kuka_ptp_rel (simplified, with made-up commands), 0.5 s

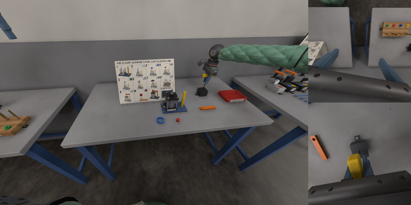R joints 107 44 -111 87 -77 82 -63, 881 -309 123, 0 0 -100, 98 22 0, 17. L joints 13 121 2 100 123 -98 10, 546 656 448, 0 0 -100, 0 100 0, 110. Torso joints 579. Base. Camera 145 11 508, 76 8 -65, 10 -99 0

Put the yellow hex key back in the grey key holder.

R: PTP_REL {A1 -1.97, A2 -0.01, A3 -0.23, A4 0.04, A5 -1.27, A6 -1.77, A7 0.21}
R: GRIP(0.0)
L: PTP_REL {A1 0.09, A2 -0.03, A3 -0.06, A4 0.03, A5 -0.02, A6 -0.01, A7 0.00}
